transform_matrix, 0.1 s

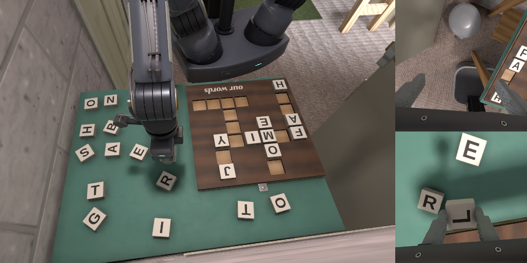R 453 -411 76, 0 -1 -100, -92 38 -1, 41. L 501 200 245, 0 0 -100, 0 -100 0, 110. Base. Camera 697 -434 615, -44 20 -88, 38 92 1
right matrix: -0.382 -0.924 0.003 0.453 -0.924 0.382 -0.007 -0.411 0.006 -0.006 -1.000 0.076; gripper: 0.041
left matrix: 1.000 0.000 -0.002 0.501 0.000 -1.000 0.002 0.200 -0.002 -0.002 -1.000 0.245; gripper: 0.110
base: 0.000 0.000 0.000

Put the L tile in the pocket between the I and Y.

right matrix: -0.349 -0.937 -0.002 0.458 -0.937 0.349 0.001 -0.342 0.000 0.002 -1.000 0.076; gripper: 0.033
left matrix: 1.000 0.000 -0.001 0.501 0.000 -1.000 0.000 0.200 -0.001 0.000 -1.000 0.245
